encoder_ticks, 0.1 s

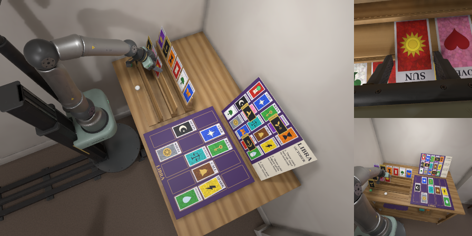R joints -48 -1 -31 129 -29 21 42, 489 93 941, 56 -1 -83, 2 100 0, 72. Torso joints 390. Camera 301 -595 1860, 16 35 -92, 91 -41 0
1506,2040,1695,3518,1721,2289,2526,72,390

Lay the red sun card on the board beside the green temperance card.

1506,2040,1695,3518,1721,2289,2526,65,390
